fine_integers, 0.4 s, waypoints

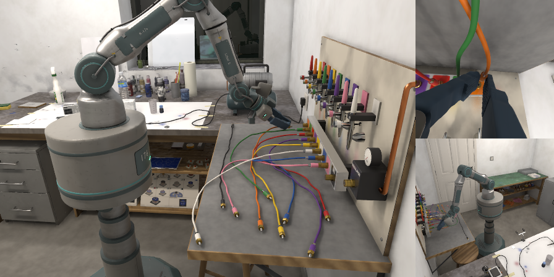R 693 236 932, 77 20 -60, -6 97 24, 11. Base. Camera 545 -966 1363, -14 91 -38, 99 13 -4
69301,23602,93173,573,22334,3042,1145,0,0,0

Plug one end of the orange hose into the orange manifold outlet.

71720,23516,92861,714,22272,2931,821,16,4,1
